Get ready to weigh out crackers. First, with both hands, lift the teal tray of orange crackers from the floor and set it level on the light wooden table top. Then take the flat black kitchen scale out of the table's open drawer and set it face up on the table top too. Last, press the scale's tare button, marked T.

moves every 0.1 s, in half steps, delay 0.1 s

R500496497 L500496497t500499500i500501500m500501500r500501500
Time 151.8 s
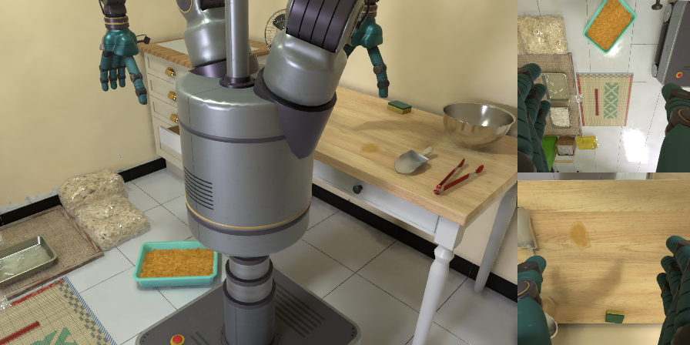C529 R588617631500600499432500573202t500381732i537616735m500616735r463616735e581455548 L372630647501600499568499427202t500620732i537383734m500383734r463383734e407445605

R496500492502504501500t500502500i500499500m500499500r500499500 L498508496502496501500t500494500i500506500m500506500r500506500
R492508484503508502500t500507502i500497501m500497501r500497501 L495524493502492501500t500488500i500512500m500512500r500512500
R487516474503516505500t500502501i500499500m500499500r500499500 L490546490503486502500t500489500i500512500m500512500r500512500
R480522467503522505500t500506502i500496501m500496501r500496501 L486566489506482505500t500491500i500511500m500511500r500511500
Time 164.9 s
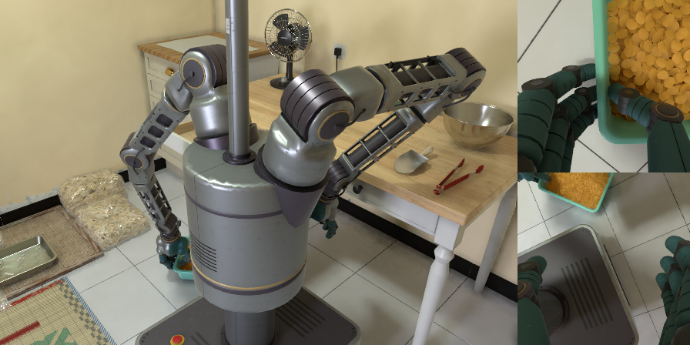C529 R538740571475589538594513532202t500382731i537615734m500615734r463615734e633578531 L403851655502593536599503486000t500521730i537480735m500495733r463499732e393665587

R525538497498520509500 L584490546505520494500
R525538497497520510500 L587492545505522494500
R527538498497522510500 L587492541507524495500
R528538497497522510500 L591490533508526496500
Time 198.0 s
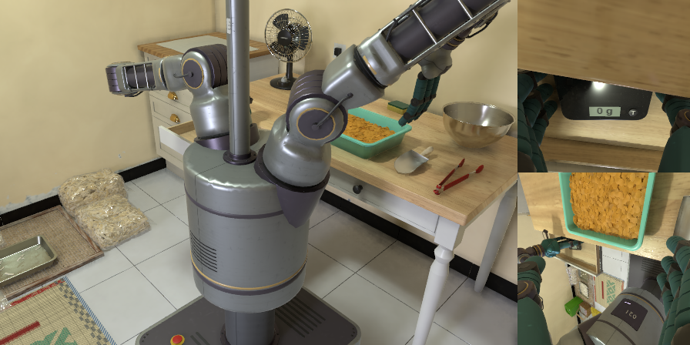C529 R607607588460578549552563442202t500380731i537617734m500617734r463617734e615497445 L473701677500600500581500441182t500607732i537396735m500397735r463398735e378609619

Lt500497500i500504500m500504500r500505500
Lt500496500i500504500m500504500r500505500
Lt500496500i500504500m500504500r500505500
Lt500496500i500504500m500504500r500505500
Lt500496500i500504500m500504500r500505500
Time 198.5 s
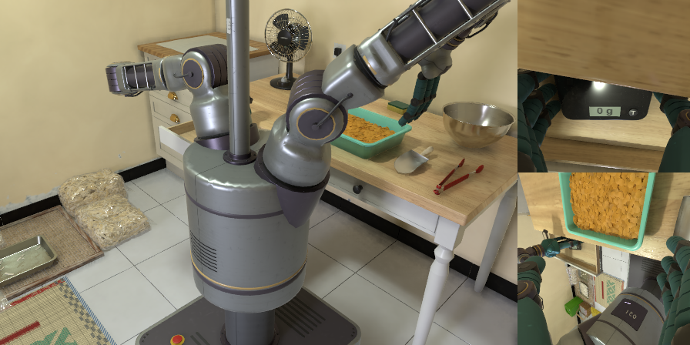C529 R607607588460578549552563442202t500380731i537617734m500617734r463617734e615497445 L473701677500600500581500441173t500604732i537401735m500403735r463405734e378609619

Lt500496500i500505500m500504500r500500501
Lt500501500i500505500m500504500r500499500
Li500505500m500499500
Lt500495500i500502500m500501500r500502500
Lt500483502i500506501m500506501r500507501
Lt500475503i500511502m500512502r500512502
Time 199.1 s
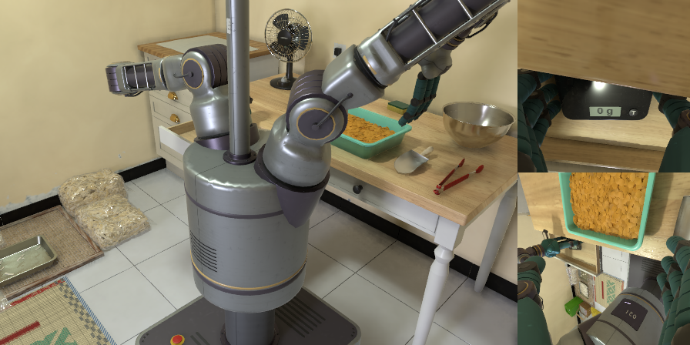C529 R607607588460578549552563442202t500380731i537617735m500617734r463617734e615497445 L473701677500600500581500441168t500602732i537406734m500406735r463406734e378609619

Lt500474503i500514502m500514502r500514502
Lt500473503i500516502m500515502r500515502
Lt500473502m500515501
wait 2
L498484496499502502500
L493470492496502502500
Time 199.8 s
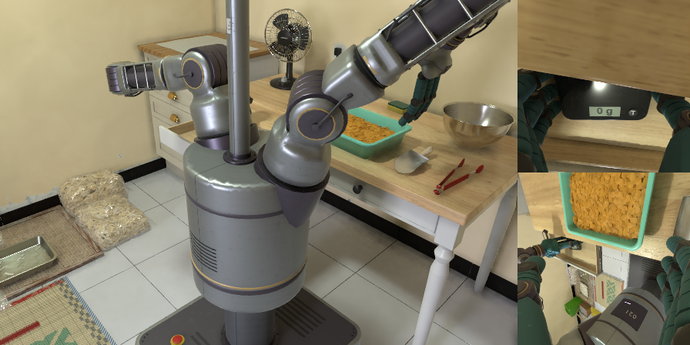C529 R607607588460578549552563442202t500380731i537617734m500617734r463617734e615497445 L473701677500600500581501441164t500599732i537407735m500407735r463407735e378609619

L485454483492506507500e504474514
L474446472490510510500
L464446462487514513500
L456450453486516514500e499432514
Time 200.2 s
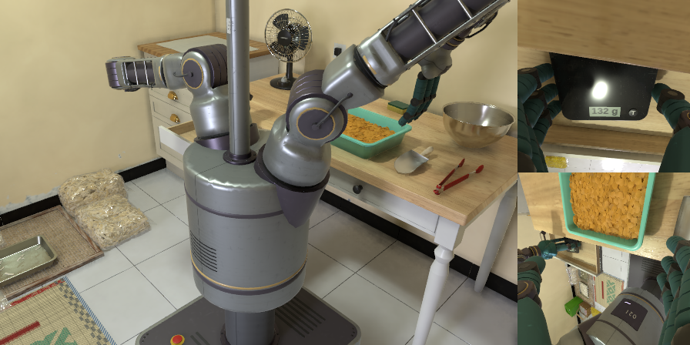C529 R607607588460578549552563442202t500380731i537617734m500617734r463617734e615497445 L470694673495600496578501437164t500599732i537407735m500407735r463407735e378603621

L451452449484514513500e489414507
L448450449487512510500e481424492
L446446452492510504500e468448470
L448442456497508498500e456462450
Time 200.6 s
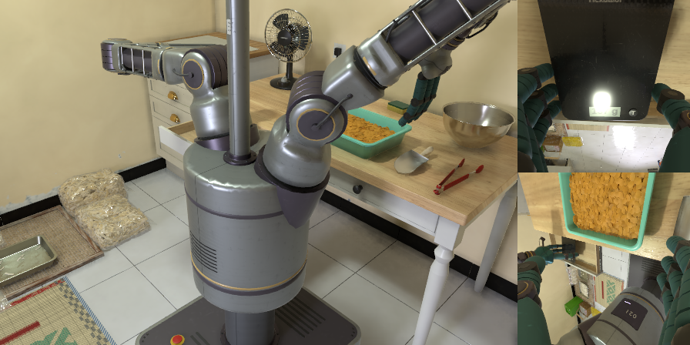C529 R607608588460578548552563442202t500380731i537617734m500617734r463617734e615498445 L460685663485598488571502429164t500599732i537407735m500407735r463407735e375588621

L456432465505504491500e446464432
L469428478510502487500e447468428
Re507506501 L487436494510500487500e464478449
L501454506505498491500
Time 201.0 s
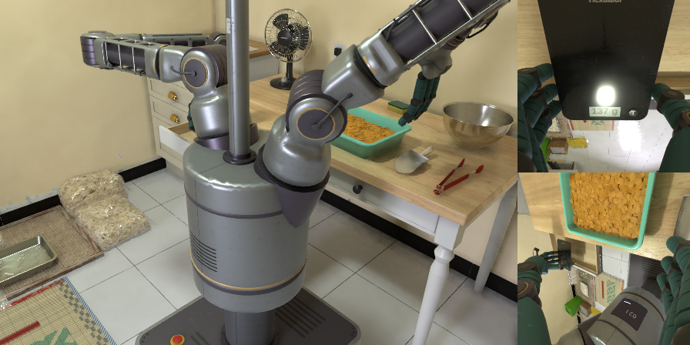C529 R607607588460578548552563442202t500380731i537617734m500617734r463617734e616498445 L451672656490599493567501426164t500599732i537407735m500407735r463407735e363580607

L505476507501498496500
hold
R501496496
hold
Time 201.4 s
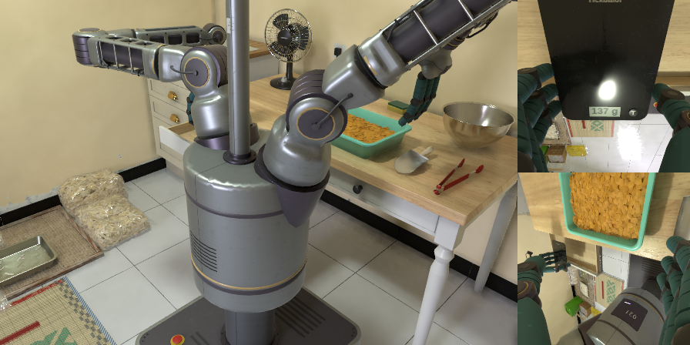C529 R607608588460578548552563442202t500380731i537617735m500617734r463617734e616498445 L451666658494600495568500427164t500599732i537407735m500407735r463407735e361578604

R501496496
L500494497
L498494496
L499494494
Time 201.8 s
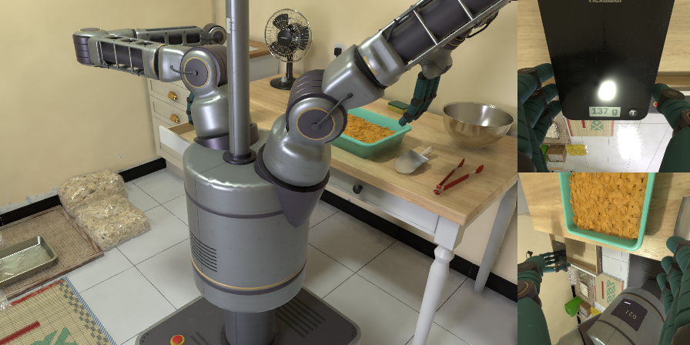C529 R607607588460578549552563442202t500380731i537617734m500617734r463617734e616498445 L451666658494600495568500427164t500599732i537407735m500407735r463407735e361578604

L501494496
hold
L500494497501500498500
hold
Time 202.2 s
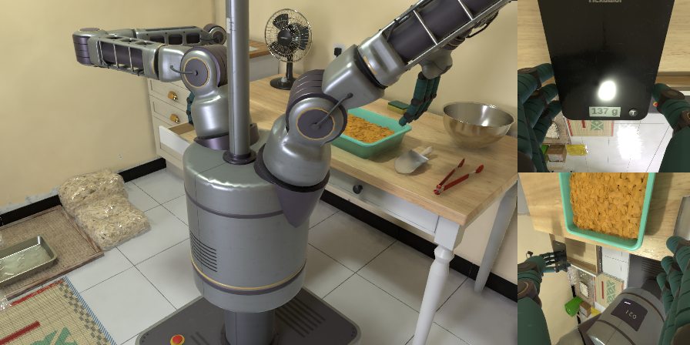C529 R607607588460578549552563442202t500380731i537617734m500617734r463617734e616498445 L451667657494600495568500427164t500599732i537407735m500407735r463407735e361578604

L508484506504500495500
L522470520508498493500e504504508
Re505502504 L540462537509498492500e516502525
R500498497 L558464553507500491500e531504548
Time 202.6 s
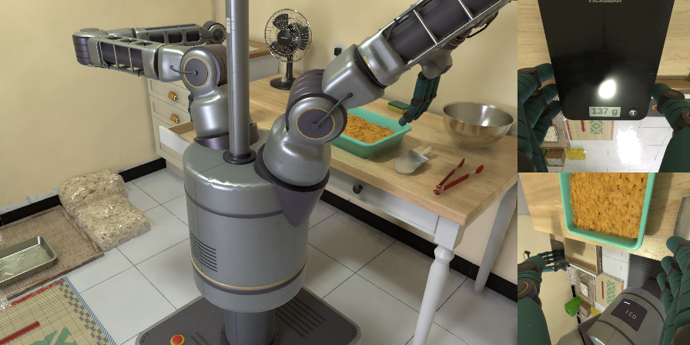C529 R607607588460578549552563442202t500380731i537617734m500617734r463617734e616498445 L454663660497600498569501427164t500599732i537407735m500407735r463407735e361578604

L569474562506500492500e543506565
L573482562e553504572
L574488561505500497500e560504573
L576492562e563504572
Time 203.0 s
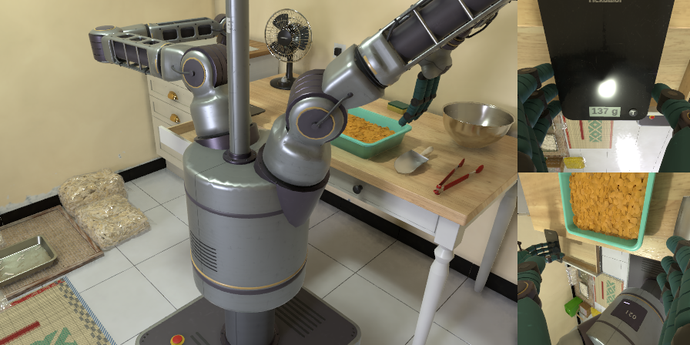C529 R607608588460578549552563442202t500380731i537617734m500617734r463617734e616498445 L469660674500600499569499427164t500599732i537407735m500407735r463407735e370579616

L576494562e565504569
L577496561e568504566
L577500561e571508561
Re503506502 L576506562e572514557
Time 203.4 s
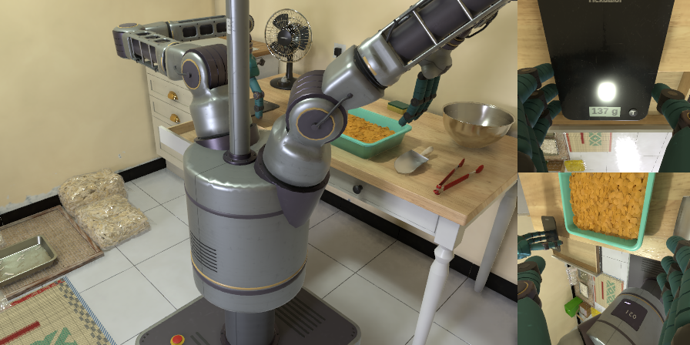C529 R607608588460578549552563442202t500380731i537617735m500617734r463617734e616498445 L485660687501600499569499427164t500599732i537407735m500407735r463407735e385579632

L570512557e569516549
L562516551e559516539
L548522540e545520527
Re506504505 L535526527e532524518
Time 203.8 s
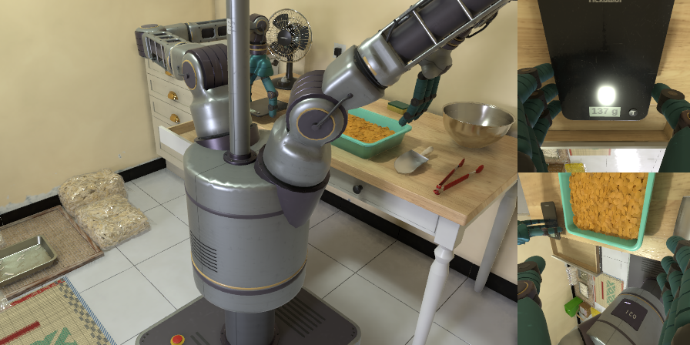C529 R607607588460578549552563442202t500380731i537617734m500617734r463617734e615498445 L499664700501600499569499427164t500599732i537407735m500407735r463407735e401582643

L519526515e518522509
L509516507e506514502
L501512498
hold
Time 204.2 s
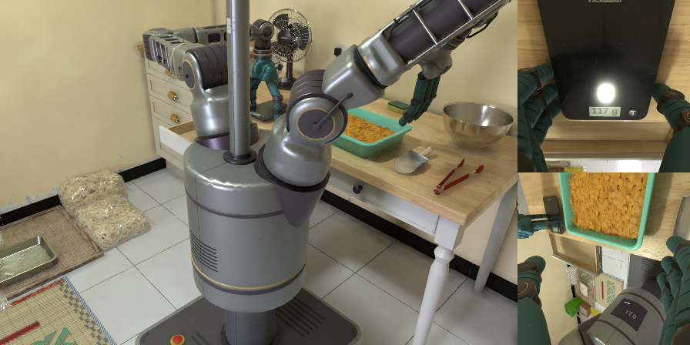C529 R607608588460578549552563442202t500380731i537617734m500617734r463617734e615498445 L504670703501600500569500427164t500599732i537407735m500407735r463407735e407585647

hold
hold
L500504497500502500500t500479502i500511501m500511501r500510501
Lt500493501i500504500m500504500r500503500
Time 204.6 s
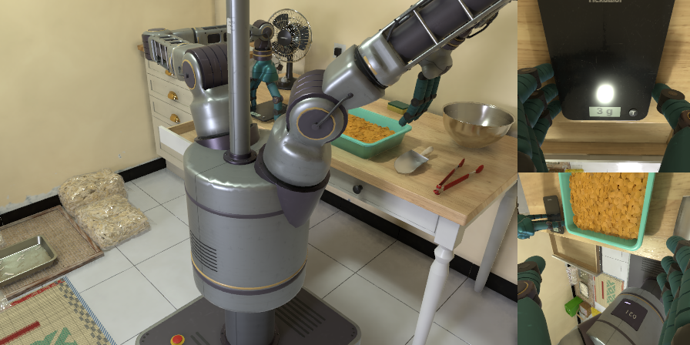C529 R607608588460578549552563442202t500380731i537617734m500617734r463617734e616498445 L503670703501600502569501427164t500599732i537407735m500407735r463407735e406586646

Lt500501500i500499500m500499500r500499500
L498500496t500501500i500499500m500499500r500499500
L498490496t500501500i500498500m500498500r500498500
L498476496t500502500i500498500m500498500r500498500
